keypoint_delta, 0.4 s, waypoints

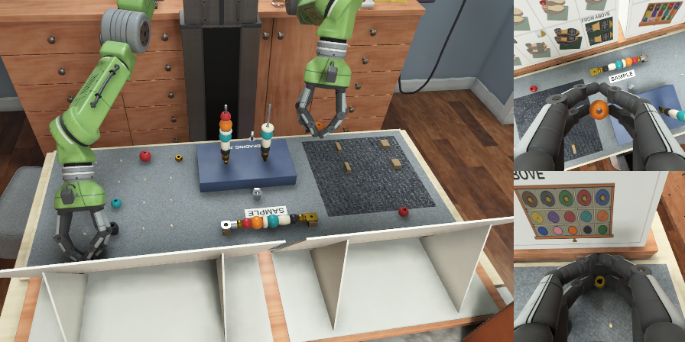R -307 722 455, 11 70 -70, -99 0 -16, 0, tips 18 -7 146, 18 6 146, -18 15 147, -18 -14 146. L 162 539 663, -6 90 -43, -99 1 14, 0, tips 18 6 146, 18 -7 146, -18 -20 146, -18 20 147. Base. Camera 757, 4 71 70, 100 -6 0

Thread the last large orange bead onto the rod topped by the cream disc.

R500502501501500500501500500t500502499i500497498m500494498r500505498 L430462526481502511479502503t500498499i500503499m500505499r500495498 B500500500
